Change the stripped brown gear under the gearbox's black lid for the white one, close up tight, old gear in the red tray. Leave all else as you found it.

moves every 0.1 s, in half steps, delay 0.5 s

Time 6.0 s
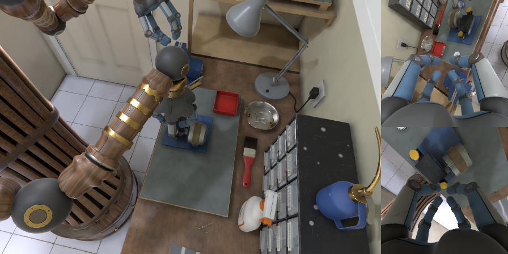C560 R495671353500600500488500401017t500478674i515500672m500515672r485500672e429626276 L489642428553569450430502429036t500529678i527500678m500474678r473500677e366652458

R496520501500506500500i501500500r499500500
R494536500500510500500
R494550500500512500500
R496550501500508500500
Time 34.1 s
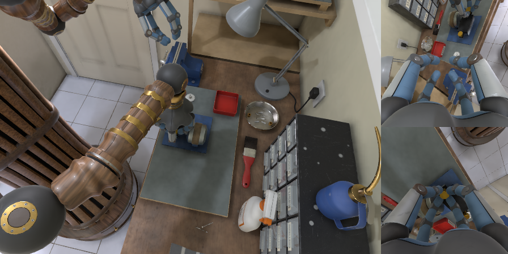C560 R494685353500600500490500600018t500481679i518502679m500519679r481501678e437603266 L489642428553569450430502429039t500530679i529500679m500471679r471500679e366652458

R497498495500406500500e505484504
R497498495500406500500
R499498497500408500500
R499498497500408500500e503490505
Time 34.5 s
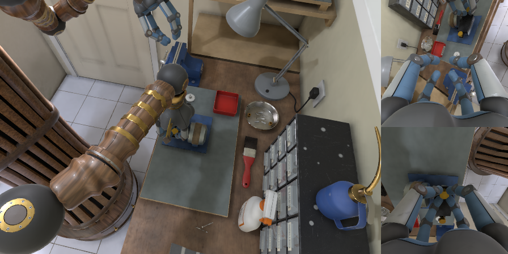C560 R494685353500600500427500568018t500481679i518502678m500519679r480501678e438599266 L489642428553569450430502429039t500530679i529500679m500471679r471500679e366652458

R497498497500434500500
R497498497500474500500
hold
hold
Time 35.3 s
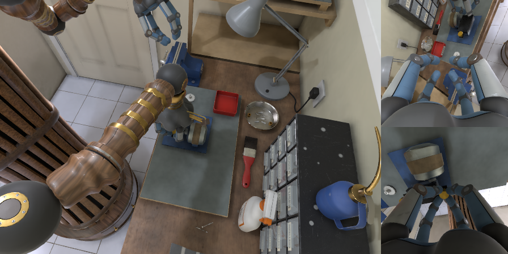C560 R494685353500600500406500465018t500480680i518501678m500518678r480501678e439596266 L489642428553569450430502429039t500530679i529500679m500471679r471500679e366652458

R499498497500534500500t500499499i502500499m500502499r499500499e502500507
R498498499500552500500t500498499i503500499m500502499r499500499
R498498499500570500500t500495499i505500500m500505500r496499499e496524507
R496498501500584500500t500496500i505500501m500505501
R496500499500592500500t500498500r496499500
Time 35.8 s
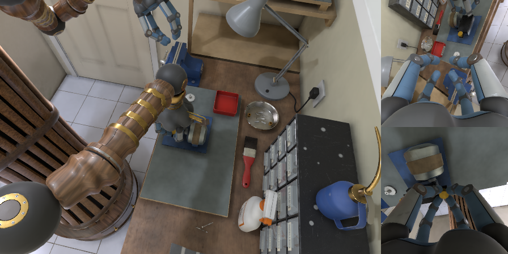C560 R494685353500600500405500470022t500478680i519501679m499520679r478501679e438596266 L489642428553569450430502429039t500530679i529500679m500471679r471500679e366652458

R498498499500594500500m501501500r500500501e499512508
R496498501500592500500
R496498501500592500500i501499500
R496498499500592500500e497516508
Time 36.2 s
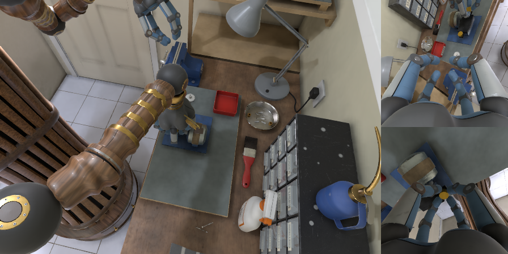C560 R494685353500600500401500515029t500475679i523501678m499523678r475501678e438600266 L489642428553569450430502429039t500530679i529500679m500471679r471500679e366652458

R498498499500592500500
R498498499500592500500
R496500501500592500500e497516509
R496500499498592499500
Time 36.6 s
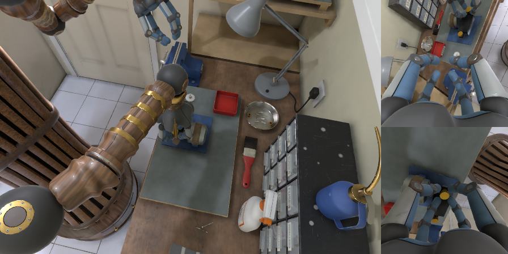C560 R494685353500600500436500576032t500474679i525501679m500525679r474500679e437604266 L489642428553569450430502429039t500530679i529500679m500471679r471500679e366652458

R498496499500592500500
R496498501500594500500e495518509
R496500499500594500500
R498498499500594500500
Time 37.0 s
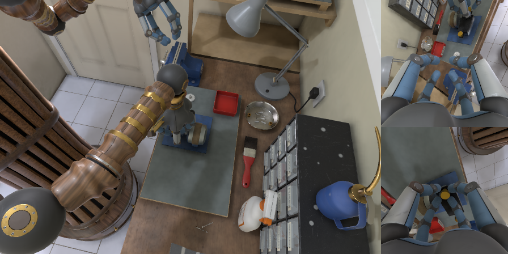C560 R494685353500600500502500600032t500474679i526500679m500525679r474500679e435607266 L489642428553569450430502429039t500530679i529500679m500471679r471500679e366652458

R498498499500596500500e494520511
R496498501501596498500
R496498501498596499500
R496498499500596500500e493522515
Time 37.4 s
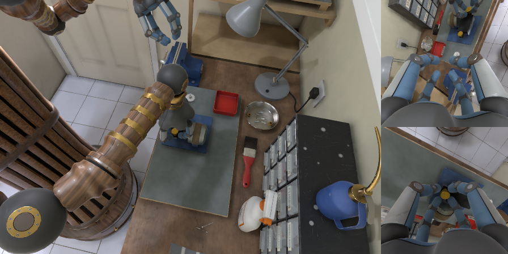C560 R494684353500600500568500573032t500474679i526500679m500525679r474500679e434612267 L489642428553569450430502429039t500530679i529500679m500471679r471500679e366652458

R496500499500596500500
R498500499501596498500e491522514
R496498501501596498500
R496496499500598500500
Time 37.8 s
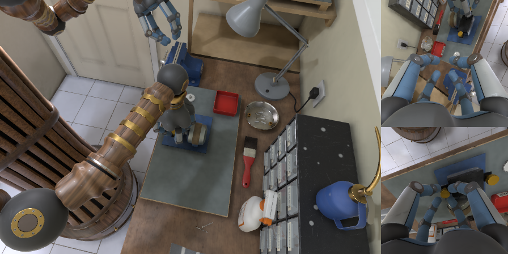C560 R494685353500600500600500507032t500474679i526500679m500525679r474500679e432618269 L489642428553569450430502429039t500530679i529500679m500471679r471500679e366652458

R496500499500598500500e492522518
R498500499498596499500
R497498501498596499500
R496498501501590498500e490524518
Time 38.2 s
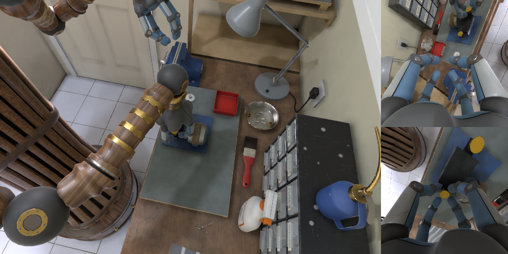C560 R494685353500600500578500437032t500474679i526500679m500525679r474500679e429623271 L489642428553569450430502429039t500530679i529500679m500471679r471500679e366652458

R496500499501554498500
R496498499500518500500
hold
hold
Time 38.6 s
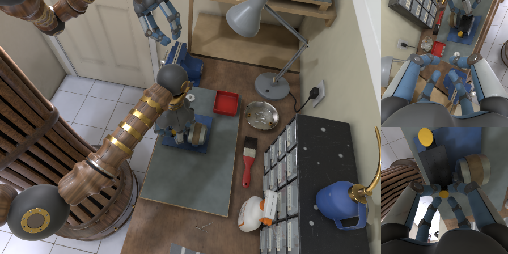C560 R494685353499600500513500401032t500474679i526500679m500525679r474500679e426629275 L489642428553569450430502429039t500530679i529500679m500471679r471500679e366652458

R498498499t500504499i497500500m500498500r504500499
R499498502498498499500t500506499i495500500m500496500r506500499
Rr505500500
R497498501501496498500t500505500i495500500m500495500r504500500
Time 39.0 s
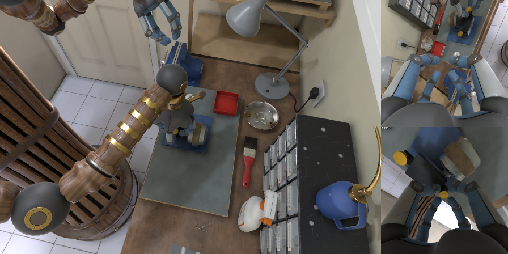C560 R494685353500600500479500402032t500474679i526500679m500525679r474500679e426631276 L489642427553569450430502429039t500530679i529500679m500471679r471500679e366652458

R496498499501492498500t500499500i495500500m500495500r499500500
R497498497500486500500i495500500m500495500
R497500497500470500500t500505498i494500497m500495497r507500497
R496500501500450500500t500513494i487500491m500488492r517500492e514476490
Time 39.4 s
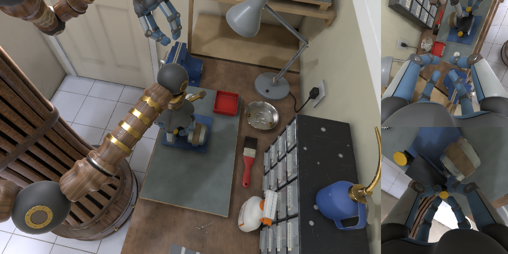C560 R494685353500600499480499402024t500478679i522500679m500522679r478500679e426631276 L489642428553569450430502429039t500530679i529500679m500471679r471500679e366652458

R497498501500428500500t500518491i480500487m500482488r523500487e527444475
R496498499500412500500t500519489i475499483m500476484r526499484e528440473
R497496497502404501500t500520488i473499482m500473483r528498482
R497496497501402503500r527497483e513470492
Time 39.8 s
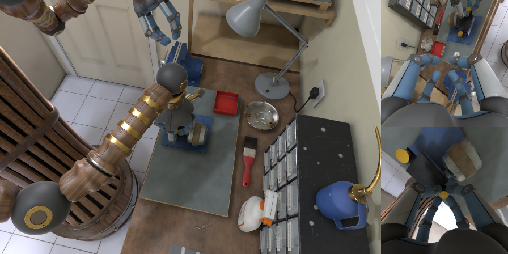C560 R494685353500600500493500400022t500478679i519500680m500519679r478500679e426630275 L489642427553569450430502429039t500530679i529500679m500471679r471500679e366652458

R497496497500404500500m499474484
R497496497500404500500
R497496497500404500500e513472498
R497496497500406500500
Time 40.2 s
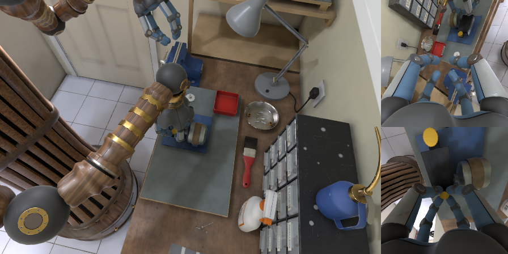C560 R494685353500600500555500416018t500481678i519500678m501519678r481502678e431620270 L489642428553569450430502429039t500530679i529500679m500471679r471500679e366652458

R497496497500406500500
R497496497500406500500e510474501
R497496497500408500500
R497496497500408500500i473498483r527496484
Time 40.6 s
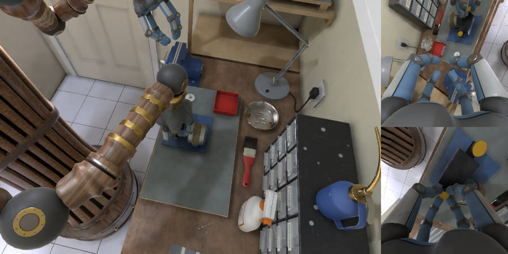C560 R494685353500600500597500476018t500481678i519500678m501519678r481501678e433614268 L489642428553569450430502429039t500530679i529500679m500471679r471500679e366653458

R499496497498408499500e509478505
R499496497498408499500
R497496497500406500500e508480503
R497496495500406500500
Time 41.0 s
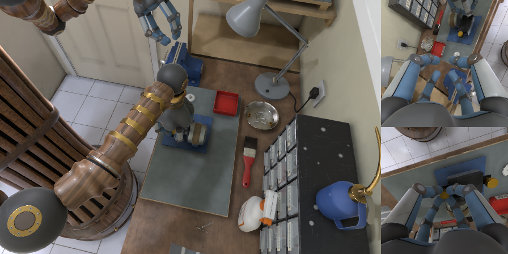C560 R494685354500600500588500547018t500481678i519501678m501519678r481502678e435610267 L489642428553569450430502429039t500530679i529500679m500471679r471500679e366652458

R499496496500408500500e506480502
R499496497500408500500
R499496497500408500500e506484506
R499496497500408500500
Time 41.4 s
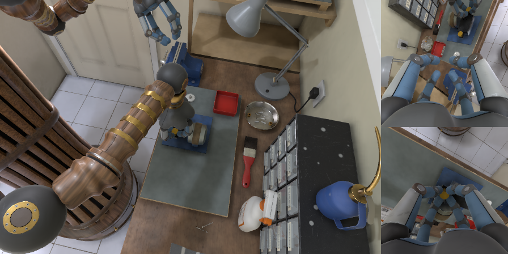C560 R494685354500600500535500594018t500481678i519500678m501519678r481501678e436605267 L489642428553569450430502429039t500530679i529500679m500471679r471500679e366652458

R499496497500406500500e505482504
R499496497500406500500
R499496497501408498500i473497482r527495483
R499496497501408498500e505484504
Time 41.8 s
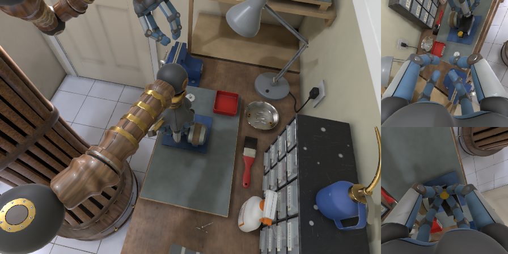C560 R494685353500600500464500593018t500481678i519500678m501519678r481501678e437601266 L489642428553569450430502429039t500530679i529500679m500471679r471500679e366652458

R499496497500406500500
R499498497498406499500
R499498497500410500500e504488506
R499494497500436500500
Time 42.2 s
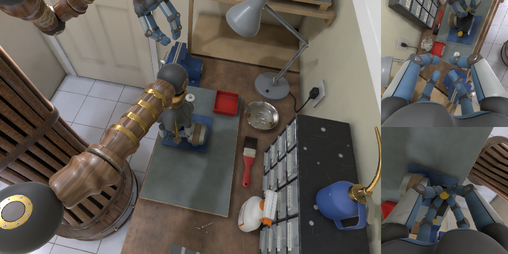C560 R494685353500600500411500546018t500481678i519500678m501519678r481501678e438599266 L489642428553569450430502429039t500530679i529500679m500471679r471500679e366652458

R498490499
R498490499501496498500
hold
hold
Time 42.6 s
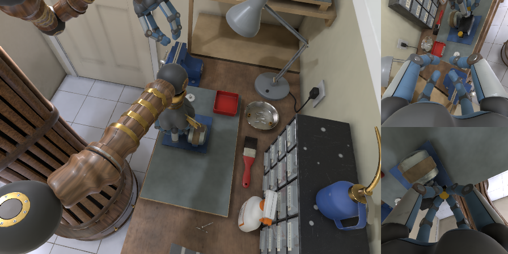C560 R494685353500600500403500476018t500481678i518500678m501518678r481501678e439595266 L489642428553569450430502429039t500530679i529500679m500471679r471500679e366652458

hold
R498482499 L499500496510512495500
R497466497498504499500i473498483m498475484r527494483 L500504487523526487500
R496460492500518500500 L501510477536540480500
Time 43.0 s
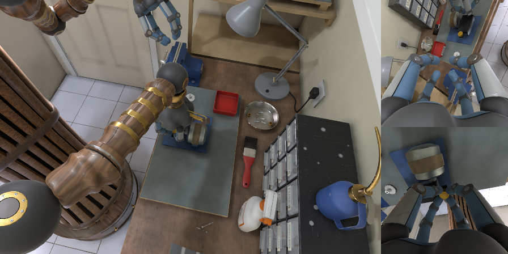C560 R494684353500600500406500465018t500481678i518500678m501518678r481501678e439594266 L489642427553569450430502429039t500530679i529500679m500471679r471500679e366653458

R493464489500538500500 L503512472548554476500
R492476478500564500500e492520485 L504514468553564474500
R490492473500584500500e487538481 L506514468553568474500
R489500469500594500500e488530479 L504514468550570477500
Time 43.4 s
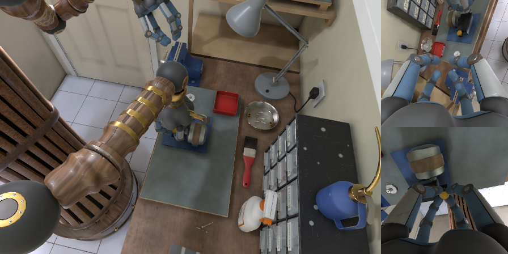C560 R494680353500600500406500466018t500481678i518500678m501518678r481501678e439593265 L489643426551571451424512437039t500529679i529500679m500471679r471500679e367651460

R491500470500594500500e490520480 L504514468547572478500
R491500472500594500500e490518480 L506516470547574480500e557484525
R489500469500594500500e489520482 L504516470544574481500e564494515
R489502469500594500500i473497483m499476485e487522481 L504514468542576482500e564484522
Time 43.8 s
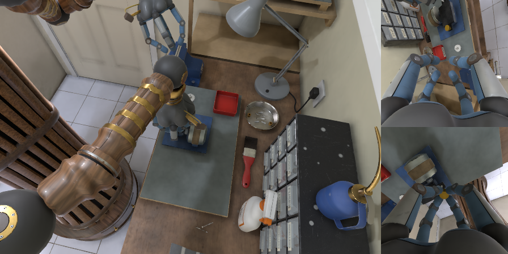C560 R493675349500600500401500512018t500480678i518500678m500518678r481500678e437596260 L491647420544579458411544488039t500529679i529500679m500471679r471500679e372644469

R489506469500594500500e487526483 L504514468542578482500e571490515
R489514469500594500500e484530484 L505516466539580484500e572480518
R489524469500596500500e482536485 L507516466538584487500e575478517
R489532469500598500500e479542487 L506516468535586489500e577482509
